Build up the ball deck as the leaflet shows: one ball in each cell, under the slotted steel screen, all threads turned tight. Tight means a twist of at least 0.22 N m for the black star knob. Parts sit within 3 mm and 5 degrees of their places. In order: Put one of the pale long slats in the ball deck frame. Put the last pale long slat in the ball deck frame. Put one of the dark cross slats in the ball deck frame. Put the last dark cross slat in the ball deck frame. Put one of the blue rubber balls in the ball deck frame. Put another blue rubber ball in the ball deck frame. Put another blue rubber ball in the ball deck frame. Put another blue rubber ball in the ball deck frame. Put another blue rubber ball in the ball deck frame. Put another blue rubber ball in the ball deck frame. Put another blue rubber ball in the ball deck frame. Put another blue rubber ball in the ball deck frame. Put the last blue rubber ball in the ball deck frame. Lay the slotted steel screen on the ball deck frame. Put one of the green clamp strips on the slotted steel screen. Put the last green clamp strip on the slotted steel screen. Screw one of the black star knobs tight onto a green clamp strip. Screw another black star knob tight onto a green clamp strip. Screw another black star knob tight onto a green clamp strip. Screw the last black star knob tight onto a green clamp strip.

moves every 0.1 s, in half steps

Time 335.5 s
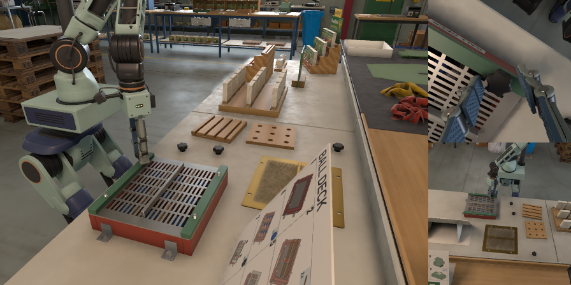C528 R447603431501600500444501583050e439476499

R500500500500382500500
R502500499500384500500
R502500499501386502500
R500500500500386500500e468482472
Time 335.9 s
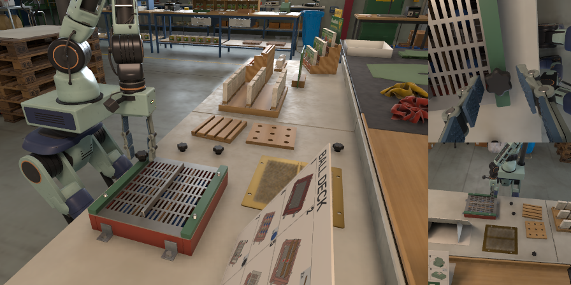C528 R447603431501600500400501510050e430470490

R500500500500384500500
R500498500500382500500
R502498499500384500500
R500500500500384500500
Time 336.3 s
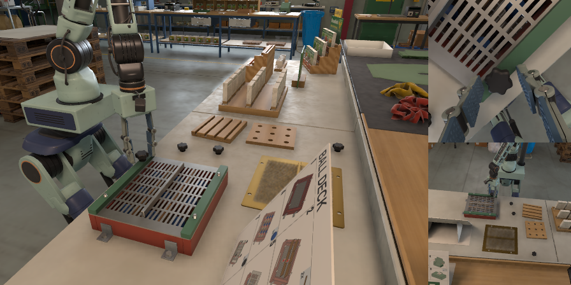C528 R447603431501600500430501429050e423466484

R500500500500384500500
R500500500500384500500e482494482
R501500502500386500500
R501500502500384500500
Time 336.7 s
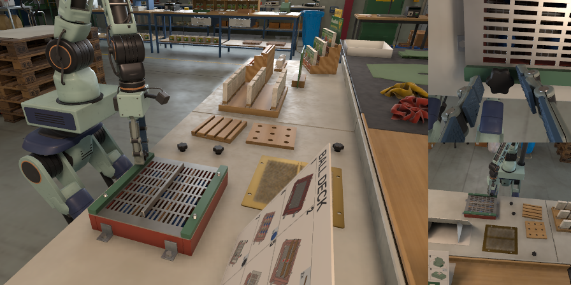C528 R447603432501600500510500400050e418465479

R500500500500384500500
R500500500500384500500
R500500500500384500500
R500500500500382500500
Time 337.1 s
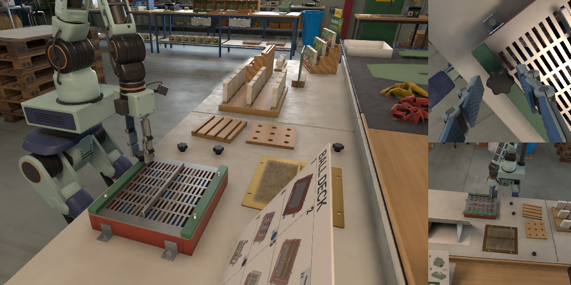C528 R447603431501600500583499444050e414464475

R500500500500382500500
R500500500500386500500e489498492
R500500500499390498500
R501500502499418498500
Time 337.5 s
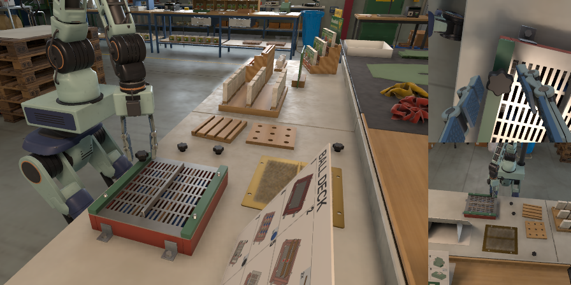C528 R447603431501600500597499523050e411464472

R500500500500444500500
R500500500500458500500
R500500500500460500500
R500500500500462500500e489498488
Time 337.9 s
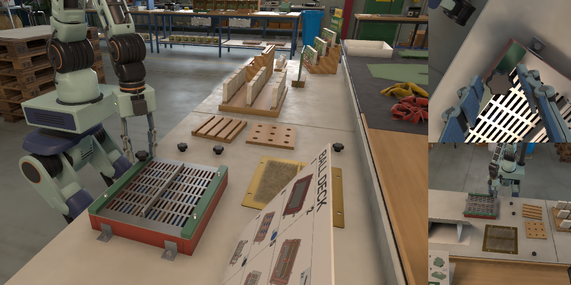C528 R446603432501600500584499554050e410463471

R502500499500466500500
R502500499500480500500
hold
hold
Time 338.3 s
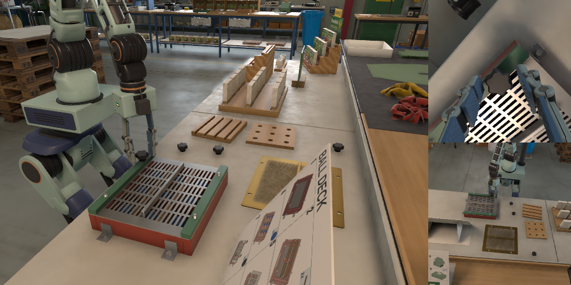C528 R447603431501600500577500564050e408463468

hold
R500500500500502500460
R500500500500502500460
R500500500500500500460
R500500500500500500461
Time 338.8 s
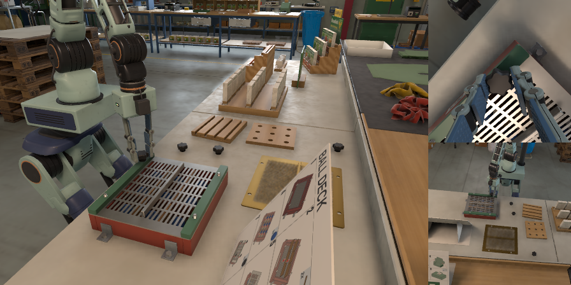C528 R446603431500600500577500564031e408463468

hold
hold
R501500502500510500500
R500500500500554500500
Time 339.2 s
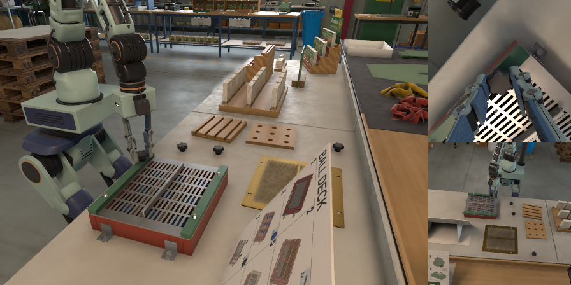C528 R446603431500600500579500562031e408463468

R500500500500598500500
R500500500500614500500
R500500500500618500500
R500500500500618500500
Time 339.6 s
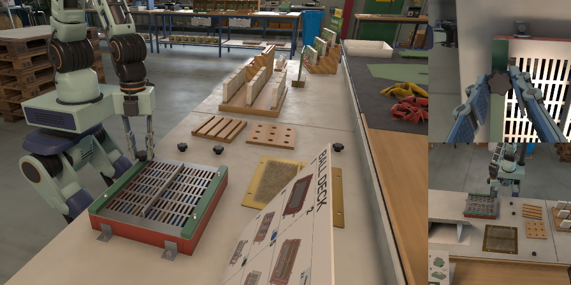C528 R447603431501600500599499487031e410463471

R500500500500620500500
R500500500500618500500
R497500499500620500500
R497500499500618500500
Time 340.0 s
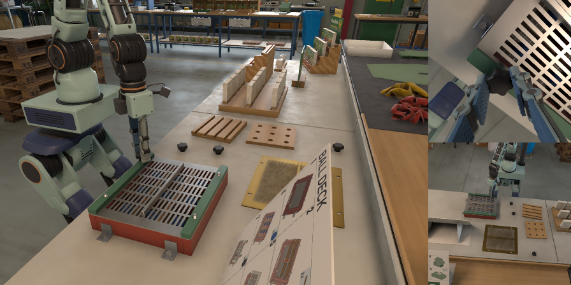C528 R447603431501600500551499414031e413464473

R497500499500618500500
R497500499500618500500
R497500499500620500500
R498500501500620500500
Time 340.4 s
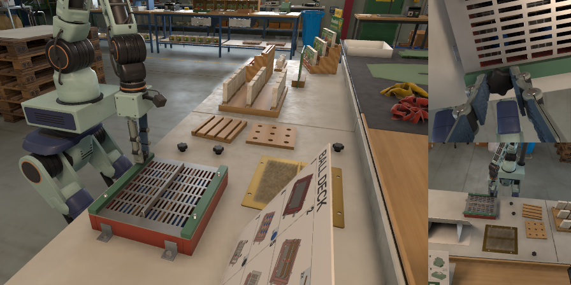C528 R447603431501600500465500406031e416464477

R496500502500620500500
R496500502500618500500
R496500500500616500500
R496500500500618500500
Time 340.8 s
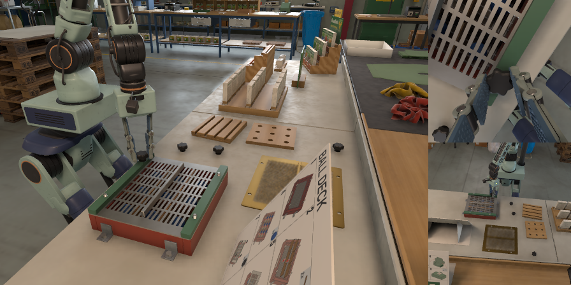C528 R447603431501600500405501468031e420465480

R496500502500620500500
R496500502500616500500
R496500502500620500500
R496500502500620500500
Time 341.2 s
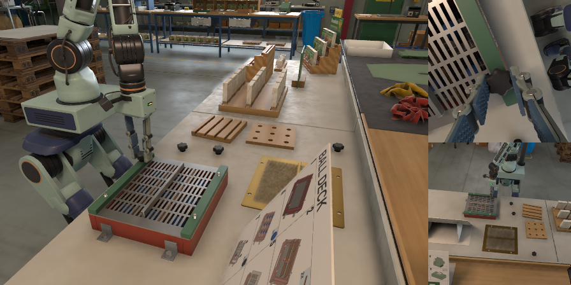C528 R447603431501600500417500555031e425467485

R496500500500612500500e533516535
R497500499498592501500
R497500499498570501519
R497500499498538501500
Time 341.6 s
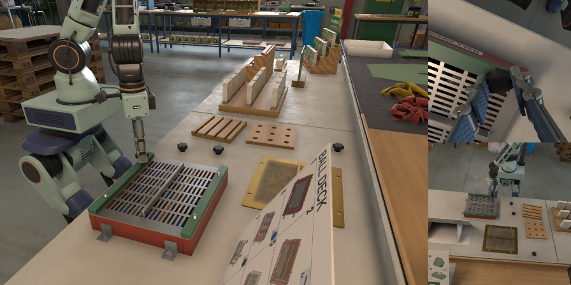C528 R447603431501600500473500596031e432471491

hold
hold
hold
hold
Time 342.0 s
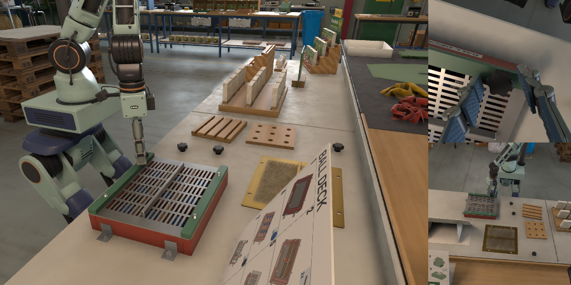C528 R447603431501600500477500597050e432471492

R500500500500488500500
R500500500500446500500
R500500500500404500500
R500500500500386500500
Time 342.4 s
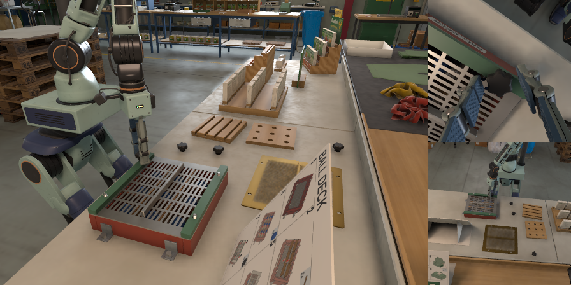C528 R447603431501600500442501581050e428469488

R501498502500386500500
R501498502500384500500
R500500500501384502500
R500500500501384502500
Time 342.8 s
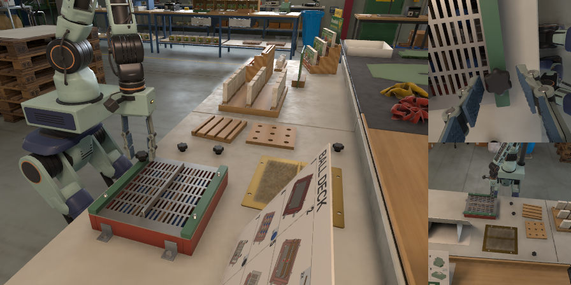C528 R446603431501600500400501509050e422466482

R500500500500382500500
R500500500500386500500
R500500500500386500500e486496485
R502500499500384500500
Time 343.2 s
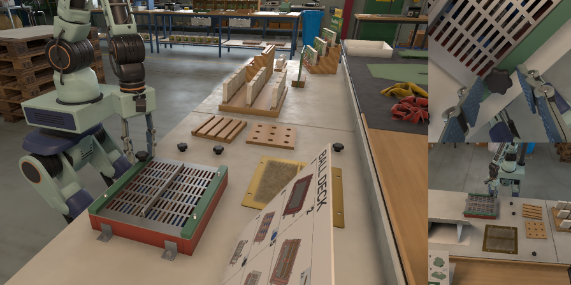C528 R446603431501600500431500428050e417464478

R500500500500386500500
R500500500500384500500
R501500502500384500500
R501500502500386500500
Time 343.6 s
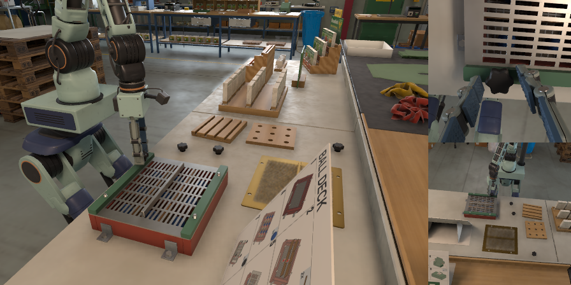C528 R447603431501600500511500401050e413464474

R500500500500386500500
R500500500500382500500
R502500499500384500500
R500500500500386500500
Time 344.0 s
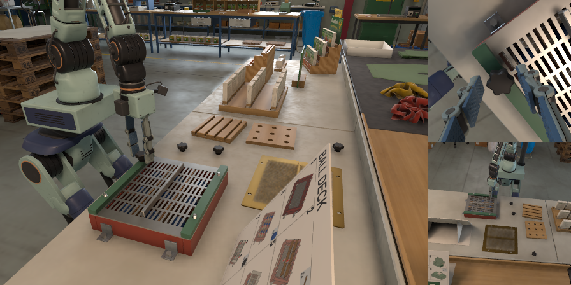C528 R447603431501600500584499445050e410464471

R500500500500384500500e492498493
R500498500499384498500
R500500500499394498500
R500500500500418500500
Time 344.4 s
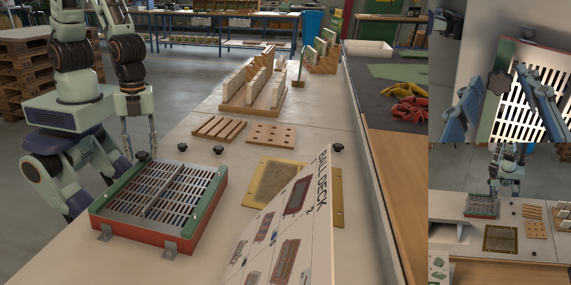C528 R446603431501600500596499526050e408463468

R500500500500444500500
R500500500500458500500
R500500500500462500500
R500500500500460500500e486500485
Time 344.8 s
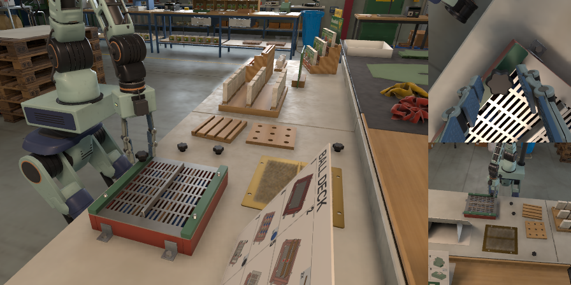C528 R446603431501600500580499560050e407463467

R501500502500468500500e477502478
R500500500500484500500
hold
hold
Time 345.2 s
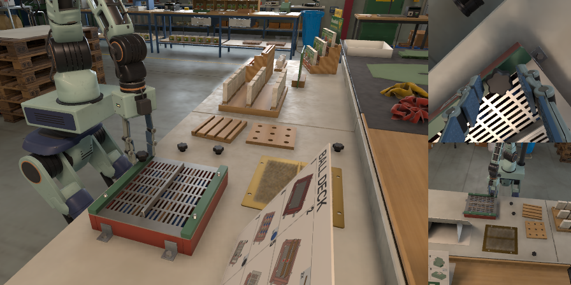C528 R447603431500600500570500571050e404464464

hold
R500500500499500498460
R500500500499500498460
R500500500500500500460
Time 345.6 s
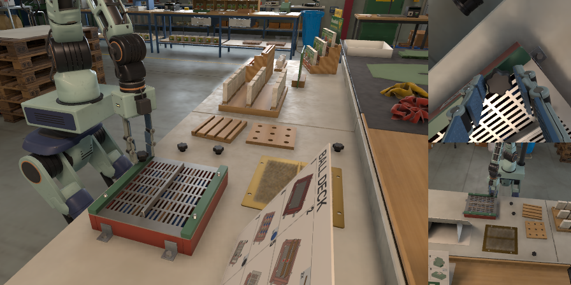C528 R446603431501600500570499571036e404464464

R500500500500500500460
R503500501500500500468
hold
R501500502500522500500
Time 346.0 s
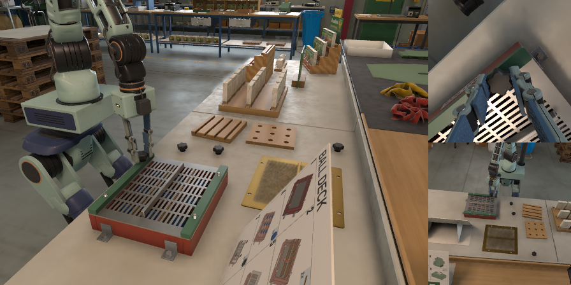C528 R446603431501600500572500570031e404464464

R500500500500570500500
R500500500502606499500
R500500500502618499500
R500500500502618499500
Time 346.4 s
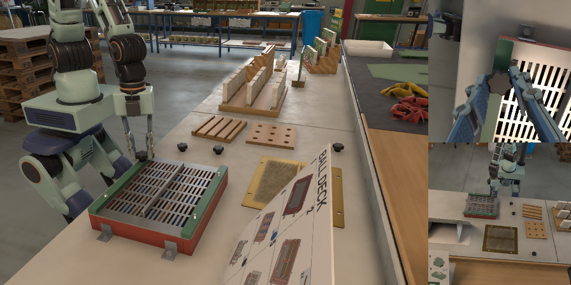C528 R446603431501600499600499500031e406463467

R500500500502620499500
R500500500502620499500
R500500500502620499500
R500500500502618499500
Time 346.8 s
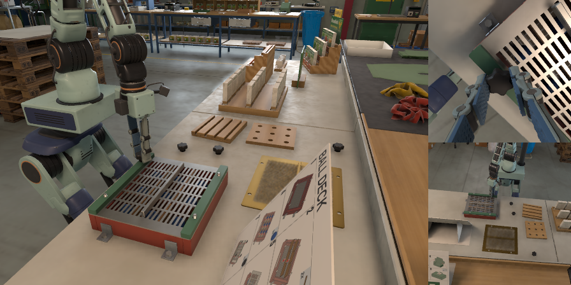C528 R447603431500600499562499422031e409463470

R497500499502618499500
R497500499502620499500
R497500499502620499500
R498500501502620499500
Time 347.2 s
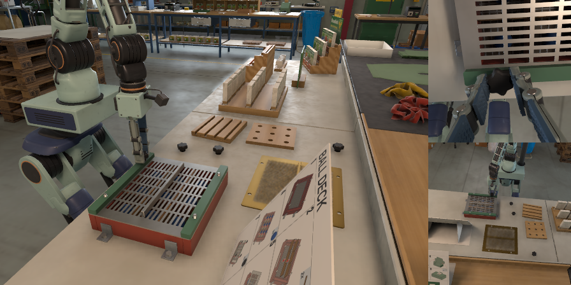C528 R447603431500600500477500403031e412464472

R498500501502618499500
R498500501502618499500
R498500501500622500500
R498500501500620500500
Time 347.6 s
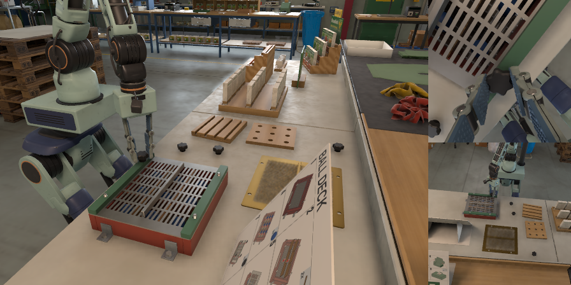C528 R447603431500600500410500457031e415464475

R498500501499618498500
R498500501499620498500
R498500501500620500500
R498500501500618500500
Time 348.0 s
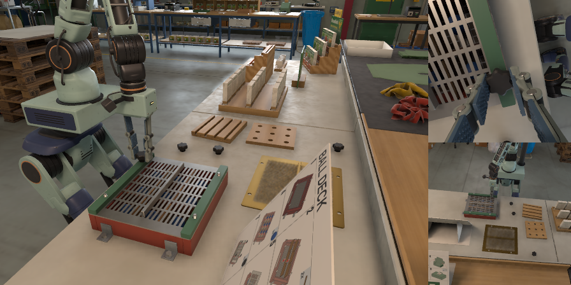C528 R447603431500600500410500544031e419465479

R497500499499620498500e526506525
R497500499499610498500
R497500499500588500500
R497500499500558500519
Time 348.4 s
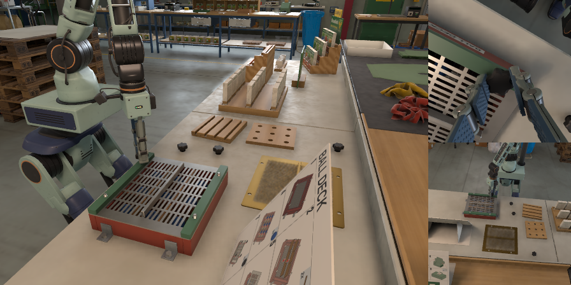C528 R447603431501600500463500593031e424467484

R497500499500528500500
hold
hold
hold
hold
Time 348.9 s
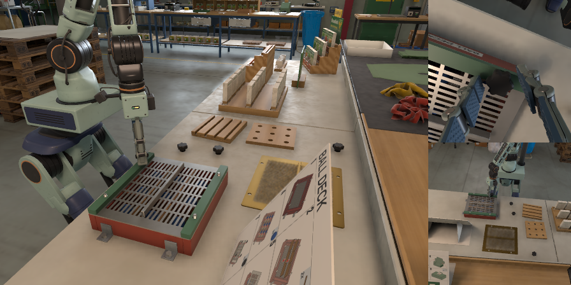C528 R446603431501600500470500595050e425467484

R500500500500478500500
R501500502500432500500
R501500502500396500500
R500500500500386500500
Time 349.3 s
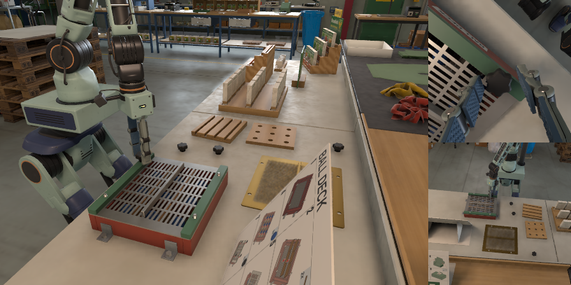C528 R446603431501600500432500573050e422466482

R502500499500384500500
R502500499500384500500
R500500500500382500500
R500500500500384500500
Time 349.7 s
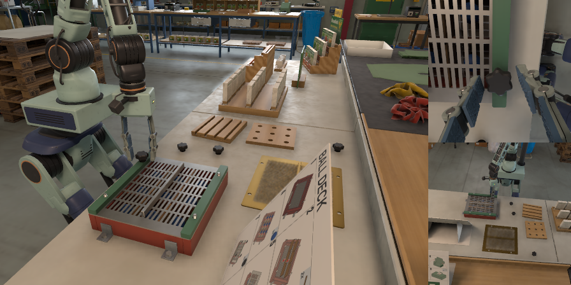C528 R447603431501600500400500493050e417464477

R500500500500386500500
R500498500500384500500
R500500500500386500500
R500500500500384500500
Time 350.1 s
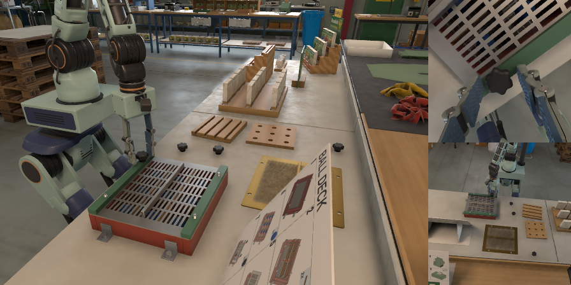C528 R446603431501600500441500419050e413464473

R500500500500384500500
R500500500500382500500
R501500502500386500500
R503500501500386500500
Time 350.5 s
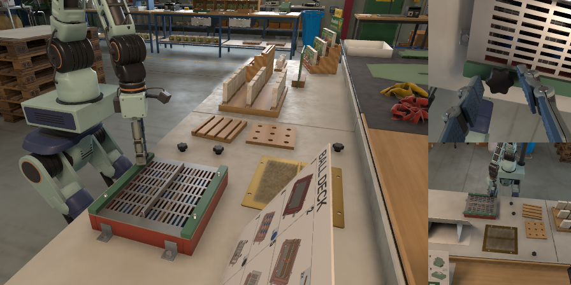C528 R446603431501600500525500403050e410463470

R500500500500386500500e491500491
R500500500500382500500
R501500502500384500500
R500500500499384498500
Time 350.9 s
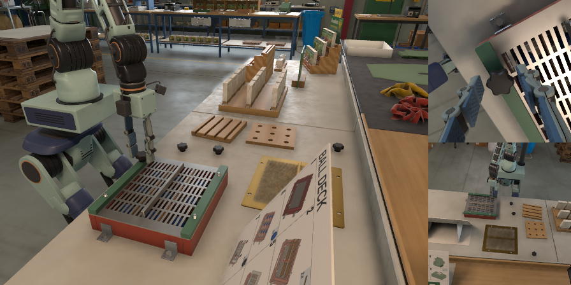C528 R447603431500600500590500457050e408463468

R500500500499382498500
R500498500500384500500
R500500500500398500500
R500500500500426500500
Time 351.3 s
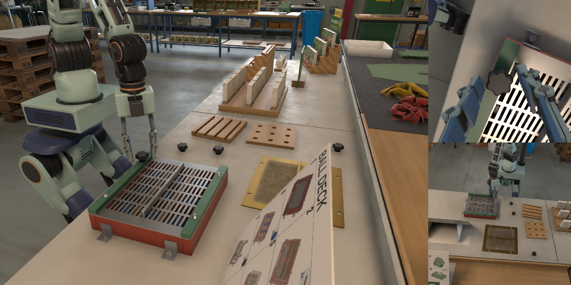C528 R447603431501600500592499538050e405464465

R500500500500446500500
R502500499500456500500
R500500500500458500500
R500500500499462498500e485502488
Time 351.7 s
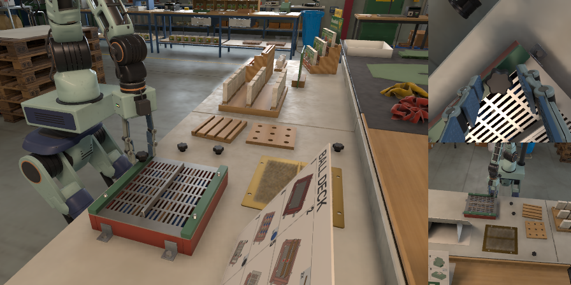C528 R447603431500600500572500569050e404464463

R500500500499476498500
hold
hold
hold
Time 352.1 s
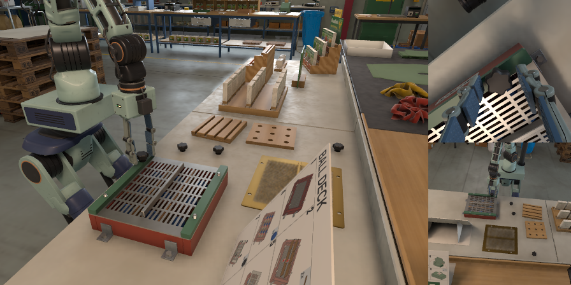C528 R447603431501600500564500577050e402464462

R500500500500502500460
R500500500500500500460
R500500500500500500460
R500500500500500500460
